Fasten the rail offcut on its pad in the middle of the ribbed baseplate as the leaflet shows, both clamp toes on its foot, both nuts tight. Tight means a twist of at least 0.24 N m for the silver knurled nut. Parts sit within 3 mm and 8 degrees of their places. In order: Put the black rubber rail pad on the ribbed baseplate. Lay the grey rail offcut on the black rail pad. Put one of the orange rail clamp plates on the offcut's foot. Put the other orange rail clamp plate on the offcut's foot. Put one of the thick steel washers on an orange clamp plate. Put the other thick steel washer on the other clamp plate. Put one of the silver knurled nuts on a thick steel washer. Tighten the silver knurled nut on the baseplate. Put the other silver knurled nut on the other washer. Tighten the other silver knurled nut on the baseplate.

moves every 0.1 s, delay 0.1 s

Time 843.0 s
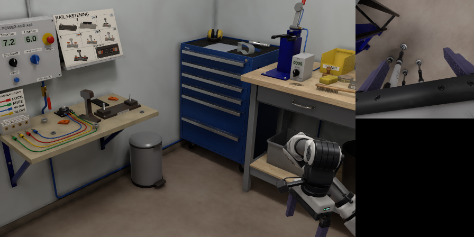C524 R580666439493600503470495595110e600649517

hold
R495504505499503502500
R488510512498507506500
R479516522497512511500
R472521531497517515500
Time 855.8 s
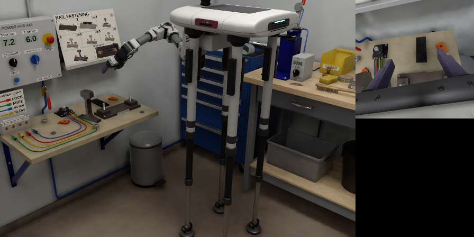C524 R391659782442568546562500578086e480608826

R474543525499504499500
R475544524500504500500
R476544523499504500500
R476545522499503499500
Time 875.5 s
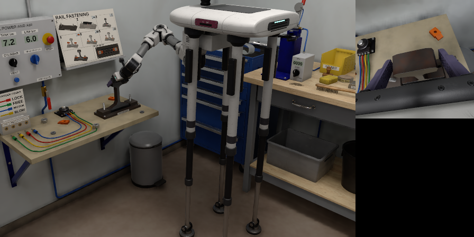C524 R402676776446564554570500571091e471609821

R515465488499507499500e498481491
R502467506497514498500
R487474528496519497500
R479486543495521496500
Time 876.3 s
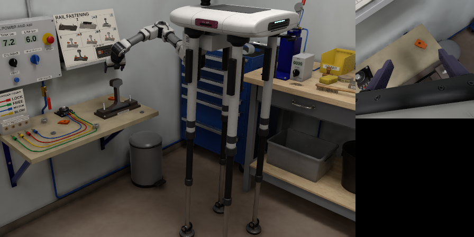C524 R397661791476573564594500535091e472605820

R486536538497520500500e488516497
R489541533498519500500e486512494
R491544529499518500500e485519494
R493548525499517500500
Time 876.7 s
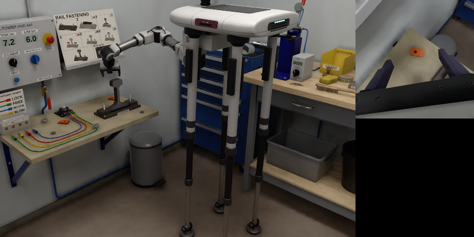C524 R392673806494576564600500509091e467612819

R494550522499517501500
R496547518499517501500
R498544514499516501500
R499535510499512501500
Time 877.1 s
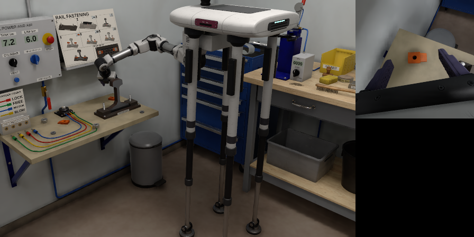C524 R389695818513578562598500480091e461625817

R500524506499508501500
R500511503
R500503501500501500500
hold
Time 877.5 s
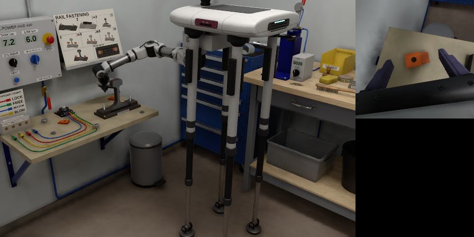C524 R389706821520579558594500467091e458633815

hold
R501509501500500500487
R502517504
R503521505
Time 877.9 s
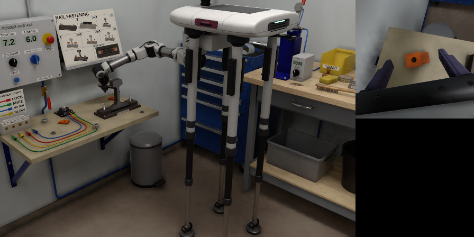C524 R389707821521579558594500467091e458633814

R502520505
R502518505
R502514504
R501508503
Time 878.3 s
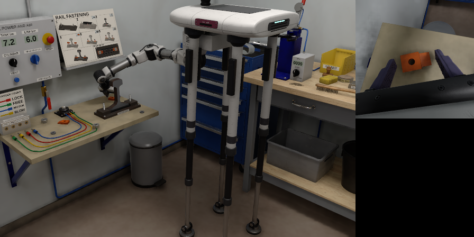C524 R390716823521579558594500466078e458638814

hold
hold
hold
R500500500500499500460
R500500500500499500460
